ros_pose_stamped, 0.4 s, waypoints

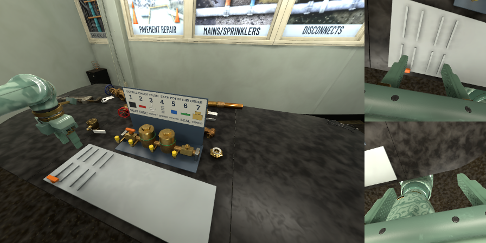R 339 -285 408, 0 0 -100, -25 -97 0, 110. L 522 462 147, 0 0 -100, -23 -97 0, 61. Base. Head 6 36. Camera 216 9 500, 80 8 -59, 10 -100 0
right_pose: {position: {x: 0.3390, y: -0.2849, z: 0.4079}, orientation: {x: 0.992, y: -0.128, z: 0.001, w: 0.002}}
right_gripper: {position: 0.1100}
left_pose: {position: {x: 0.5218, y: 0.4623, z: 0.1475}, orientation: {x: -0.993, y: 0.116, z: 0.000, w: 0.002}}
left_gripper: {position: 0.0607}
base: {forward: 0.0000, left: 0.0000, turn_left: 0.000}
head: {pan: 0.099, tilt: 0.628}

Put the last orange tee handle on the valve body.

right_pose: {position: {x: 0.3393, y: -0.2852, z: 0.4075}, orientation: {x: 0.992, y: -0.128, z: 0.002, w: 0.003}}
left_pose: {position: {x: 0.4398, y: 0.5376, z: 0.0844}, orientation: {x: -0.993, y: 0.116, z: 0.003, w: 0.002}}
base: {forward: 0.0001, left: -0.0001, turn_left: 0.000}
